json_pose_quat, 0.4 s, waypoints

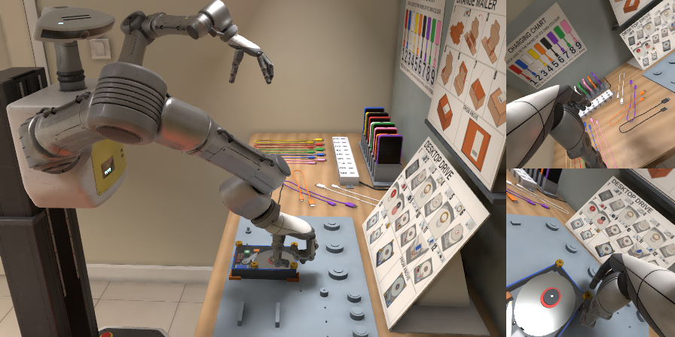R 604 -217 52, 4 0 -100, 95 30 4, 12, tips 16 31 123, 18 71 124, 6 47 80, -11 43 71. L 451 419 336, 0 0 -100, -100 0 0, 104, tips 9 10 133, 25 -112 135, 6 -113 135, -11 -113 131. Base. Camera 604 -1133 662, -9 92 -38, 100 9 -2
{"right": {"position": [0.604, -0.217, 0.052], "rotation": [0.016, 0.589, 0.808, 0.012], "gripper": 0.012, "thumb": [0.016, 0.031, 0.123], "index": [0.018, 0.071, 0.124], "middle": [0.006, 0.047, 0.080], "ring": [-0.011, 0.043, 0.071]}, "left": {"position": [0.451, 0.419, 0.336], "rotation": [0.000, -0.707, 0.707, -0.002], "gripper": 0.104, "thumb": [0.009, 0.010, 0.133], "index": [0.025, -0.112, 0.135], "middle": [0.006, -0.113, 0.135], "ring": [-0.011, -0.113, 0.131]}, "base": [0.000, 0.000, 0.000]}

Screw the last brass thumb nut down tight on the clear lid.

{"right": {"position": [0.603, -0.217, 0.051], "rotation": [0.010, 0.473, 0.881, 0.017], "thumb": [0.016, 0.030, 0.123]}, "left": {"position": [0.451, 0.418, 0.336], "rotation": [0.001, -0.707, 0.707, -0.002]}}
